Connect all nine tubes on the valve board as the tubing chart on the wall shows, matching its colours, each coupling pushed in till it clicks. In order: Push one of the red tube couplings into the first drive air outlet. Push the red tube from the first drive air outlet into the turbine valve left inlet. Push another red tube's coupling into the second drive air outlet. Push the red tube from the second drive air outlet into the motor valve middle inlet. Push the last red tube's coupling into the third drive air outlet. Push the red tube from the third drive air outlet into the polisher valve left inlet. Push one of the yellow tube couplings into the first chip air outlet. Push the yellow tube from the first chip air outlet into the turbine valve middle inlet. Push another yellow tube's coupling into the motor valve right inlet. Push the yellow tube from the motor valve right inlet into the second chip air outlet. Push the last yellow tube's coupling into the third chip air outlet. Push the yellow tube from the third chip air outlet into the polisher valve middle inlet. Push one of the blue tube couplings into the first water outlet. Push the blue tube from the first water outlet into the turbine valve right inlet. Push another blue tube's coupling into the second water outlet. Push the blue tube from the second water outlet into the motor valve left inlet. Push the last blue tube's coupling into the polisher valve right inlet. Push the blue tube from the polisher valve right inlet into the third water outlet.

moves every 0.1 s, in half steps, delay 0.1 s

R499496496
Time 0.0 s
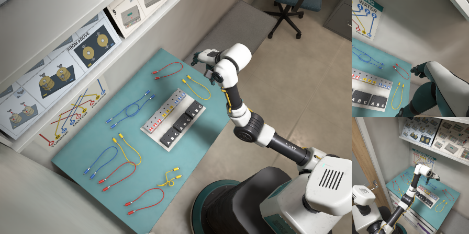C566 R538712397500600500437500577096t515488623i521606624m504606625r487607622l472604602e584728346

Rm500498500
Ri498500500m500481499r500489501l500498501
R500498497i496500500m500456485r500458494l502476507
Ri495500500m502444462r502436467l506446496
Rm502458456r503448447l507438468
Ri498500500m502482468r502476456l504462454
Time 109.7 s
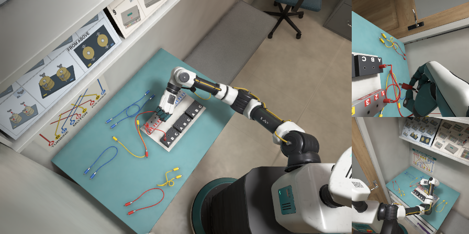C566 R493780378440577479509480402001t518534606i518557608m507544566r490542559l478541553e590752385

R459546507511504547500t501504498
R472540504510506535500t501505498i501495498m500500499l500501499
R487522503506504521500m500501498r499501499
Rt500503499i500497499
R502496499m500500501
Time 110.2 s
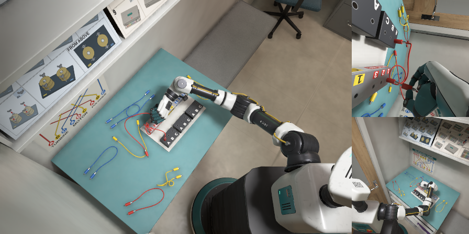C566 R482790381416552486512492401001t518534606i519557608m507544565r490542558l478541553e591757382

Rr500499501l501499501
hold
R502496496501500502500i501497498m500500501
hold
R502500499501500502500
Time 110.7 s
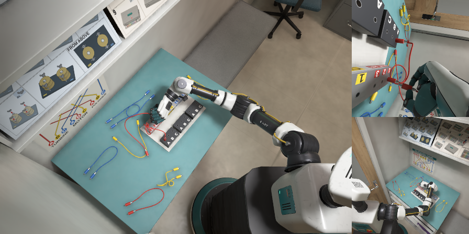C566 R482790381415552486512493401002t518534606i518557608m507544566r490542559l479540553e591758382

R499514498508500507500
R498530497514502512500
R499538496511502511500
R499534496
R500526497
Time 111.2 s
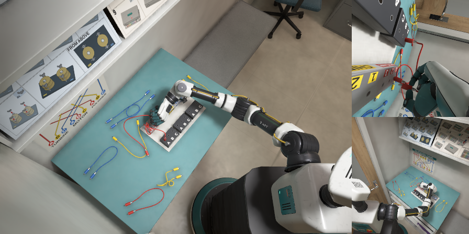C566 R481795381412547490511500401002t518534606i519557608m507544566r490541559l479540553e592760380

R502516499
R503510498
R503506498
R503504498
R504502499
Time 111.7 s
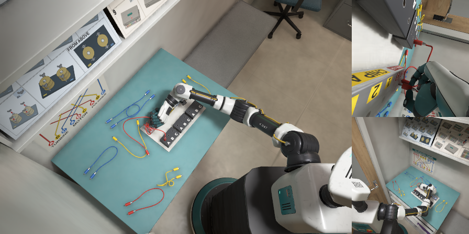C566 R481800381412546490511500401002t518534606i519557608m507544566r490541559l479540553e591761378

hold
R504500499
Rt501504498
Ri500496498
Rt502505498i501495498m500500498r500501499l500501499
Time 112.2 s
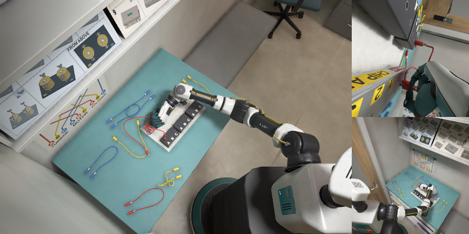C566 R481801381412546490511500401002t517534606i519557608m507544566r490541559l479540553e591761378

Rt502511495i502490495m500500499
R503498500t503519489i504483489
R504500502t504525483i505477483
R504502502i505476482m500500499r500500499l500500499
R501506502m500501498
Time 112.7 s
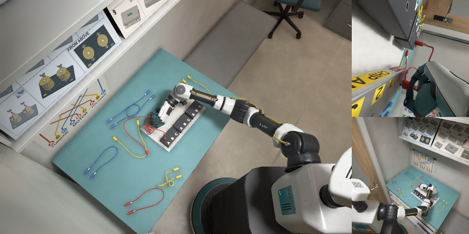C566 R482801381412546490511500401000t517536606i518557608m507544565r490542558l478541553e591761378

R501510502r500501498
R501514502
R501520504502500499500
R501522504
R502524506
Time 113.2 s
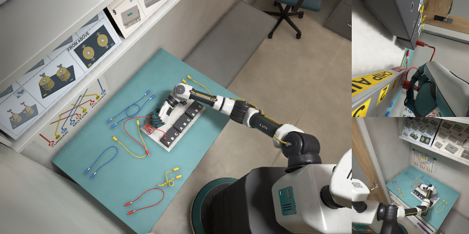C566 R481802382412546490511500401000t517536606i518558608m507545563r490543556l478541552e590761378

R505524506
R505518506
R504518505
R498518504
hold
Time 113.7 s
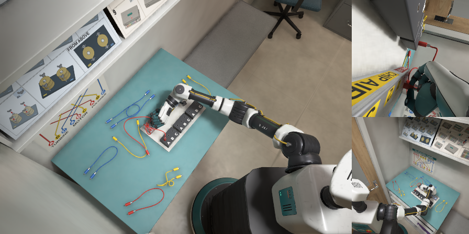C566 R481803382412546490511500401000t516537605i518558609m507545563r490543556l478541552e589761377

R500516503
hold
hold
R502506503t504518489i505480487
R502498503t501506497i501492497
R502494503t500499500i500501500
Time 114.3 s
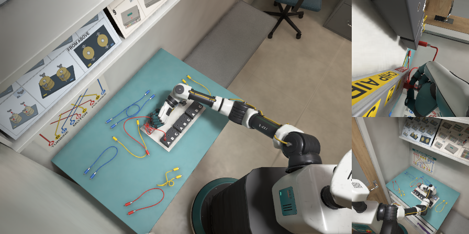C566 R481804382412546490511500401000t516537605i518558609m507545563r490543556l478541552e588761377

R505492503t500496500i500503500
R522486505t500494501i500504500
R548478506t500490500i499508498m500499505r500498503l500500502
R580468508t501493501i499507498m500500506r500499503l501498505
R599456509i499504499m500500506r500498507l501498505
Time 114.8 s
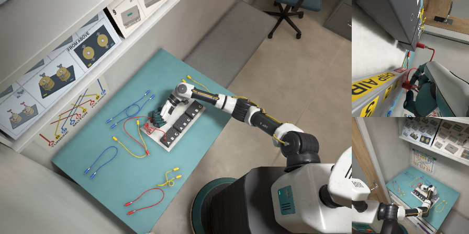C566 R485802384412547491511501401008t516531606i518564609m507545564r490543557l478541552e595761381

R578432515493504491500m500500506r500500504l500499502
R539406523483508478500i500499500r500499503l500500502
R494386528473516463500i500499500m499499504r500500502
R466382522467522455500r500500502
R446390499462526451500r500500502l501500502
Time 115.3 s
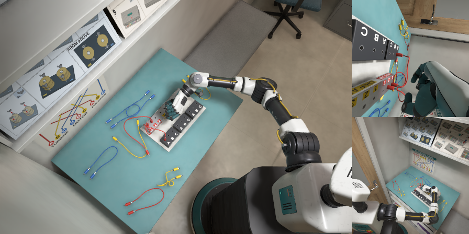C566 R500784389419558491504490401014t517527606i517568608m506544573r490541563l478540557e610742397

R435404472460530452500r500500502
R426420444460532452500
R419434426461534454500r500499501
R420450418461536454500
R423464415464536454500
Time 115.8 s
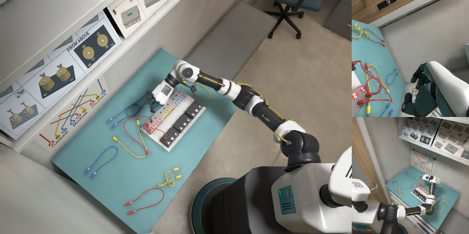C566 R484764381445582484471463412014t517527607i517567608m506544574r490541566l479539559e589748387

R434482417466536453500
R443496418467536452500
R455520423469538451500
R466542430472538451500
R483576442473536453500
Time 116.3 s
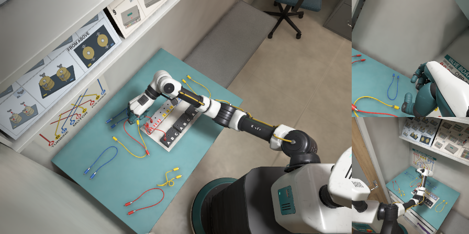C566 R469761360475592470431461439014t517527607i517568608m506544574r490540566l479539559e567752367

R498602458476534453500
R515622478478532456500
R528626491482530461500
R536618500487526467500
R538604506491520472500
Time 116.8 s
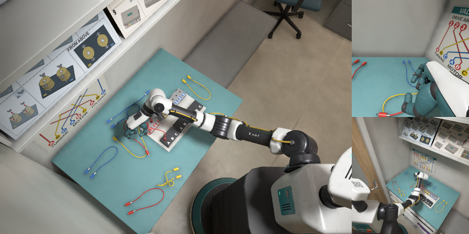C566 R469787351501589454406485469014t517527607i517568608m506544574r490540566l479539559e566760357

R533582507494516479500
R529562505496512485500
R518532501498508491500
hold
hold
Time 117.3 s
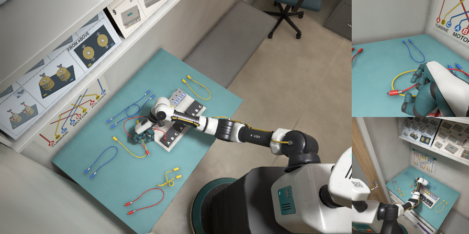C566 R477807353509585448402500482014t517527607i517568608m506544574r490540566l479539559e572766356

hold
R507518469498486501500
R512538445498474501500
R513548442498478501500
R510542461501490502500
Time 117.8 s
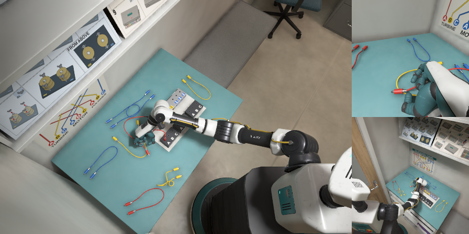C566 R478810348513585449403500475014t517527607i517568608m506544574r490540566l479539559e570766353

R508532481
R505520493
R502510499
R502504499
hold
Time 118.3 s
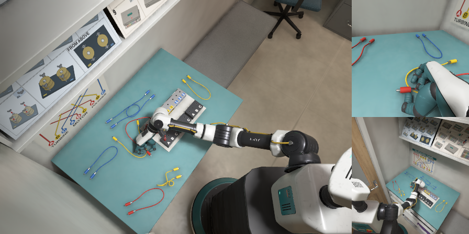C566 R479818343515585450405499470014t517527607i517568608m506544574r490540566l479539559e569768350

R503502498499500498500
Rr500501501
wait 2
R503500495
R505498491
R504500489r500501501
R504502492
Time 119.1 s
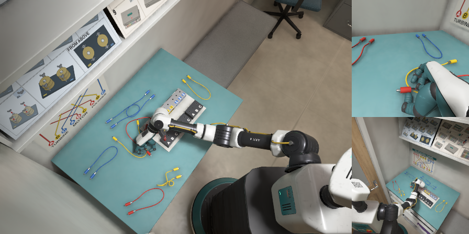C566 R479818343515585450404499471014t517527606i517568608m506544574r490540566l479540559e570768350

hold
R505502496
hold
hold
hold
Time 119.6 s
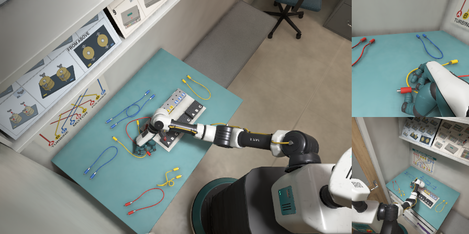C566 R479818342514585450404499471014t517527607i517568608m506544574r490540566l479540559e570768350

R505500496
hold
hold
Rt500505500i500495500
Rr500499500
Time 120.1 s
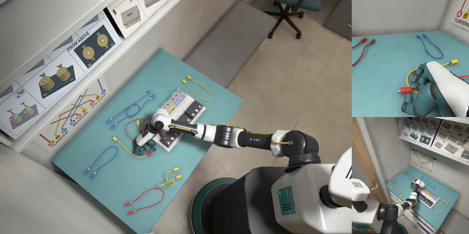C566 R479818342515585450404499471014t517527607i517567608m506544574r490541566l479540559e570768350

Ri500495500
Ri500495500
Rt500501500i501495500
R505500496t500501500i501495500
Rt500503500i501494500
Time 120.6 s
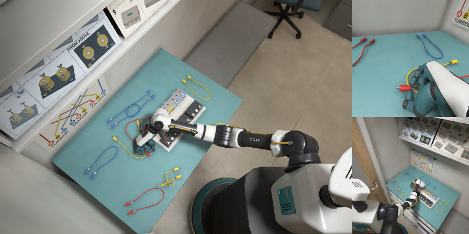C566 R479818342515585450404499470005t517532607i518560608m506543574r490540566l479540559e570768350

Rt500504500i500494500
Rt500501500i500494500
R505500496t500502498i500497498r500501499
Rt501505497i501494496m500500498r500501498l500500499
Rt501508496i501492495m500500497r500500497l500500497
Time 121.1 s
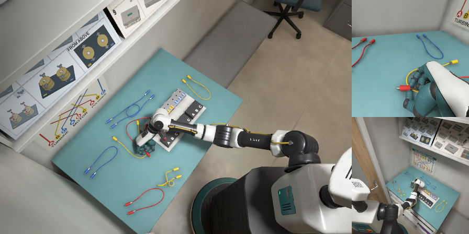C566 R479818342515585450405499470002t517533607i518556609m506543574r490540566l479540559e570768350

Rr500500497
Ri501493497m500500497r500500497
Rm500500497r500500497l501501498
Rm500500497r500500497l501501498
Rm500500497l501501498
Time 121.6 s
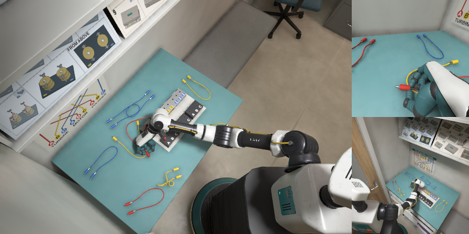C566 R479818342515585450405499470000t517534607i519555608m506544569r490540562l479540555e570768349

Rt501508496m500500497r500500497l500500498
Rt500506497i501495497m500500499r500500498
R504498499t500501500i500502499m500500502r500500501l500499501
R504496499t500495501i499510500m500500504r500500504
Rt500493500i499512500m500500504l500499506
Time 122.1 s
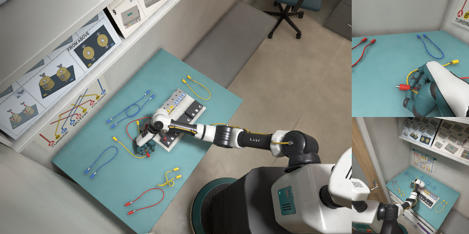C566 R479818342515585450405499470001t518534607i519556608m506543568r490540561l479540554e570768349

R502494499t500493500i499511500r500500503
R502494499t499497499i499505500m500500505r500500503
R502490499m500500504r500500504
R502484499i500499500r500500504
R503472498
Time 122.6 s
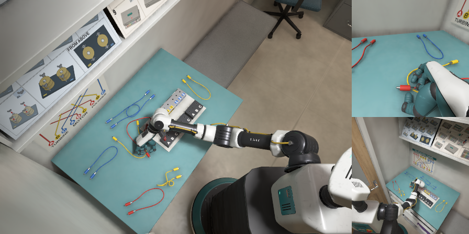C566 R479817342515585449404500470013t517527606i517568608m506543574r490540566l478539560e570768350

R503460498r499500500
R503462498r500500499
R502476499r500500498
hold
hold
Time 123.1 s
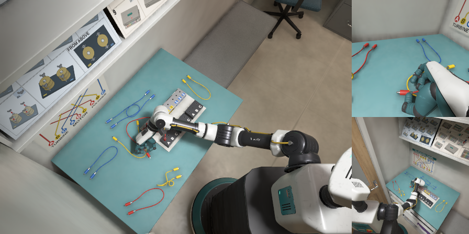C566 R480811342515585449404500470013t517527606i517567608m506543574r490540566l478539560e571769351

hold
hold
R480466485502498499500
R459434474503494498500
R441404460506492495500
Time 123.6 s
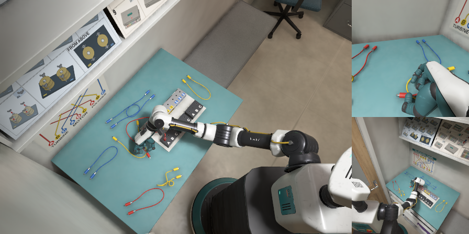C566 R477807340516585450405500469013t517527606i517567608m506543574r490540566l478539560e570768350

R440400456507492492500
R441408460507496492500
R454438477505498491500
R495500517500502497500
R534554552497506505500
